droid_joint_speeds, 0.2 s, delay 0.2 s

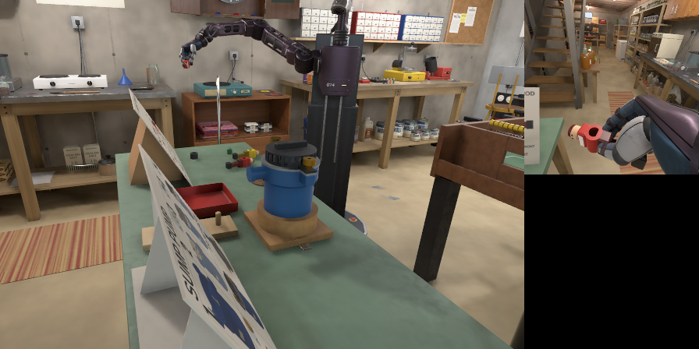R joints 47 132 -65 84 -65 35 -126, 231 -694 1145, 57 6 -82, 11 -99 0, 12, tips 12 24 104, 19 49 106, 6 49 106, -8 36 47, -18 35 43. Torso joints 647. Base. Camera 1788 -87 1245, -92 -14 -37, -16 99 3

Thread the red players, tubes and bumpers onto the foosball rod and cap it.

[0.41, -0.03, 0.01, 0.28, 0.17, 0.19, -0.52, 1.00, 0.000, 0.000, 0.000, 0.000, 0.000, 0.000, 0.000, 0.000, 0.000, 0.000, 0.000, 0.000, 0.000, 0.000, 0.000, 0.000, 0.000, 0.000, 0.00]
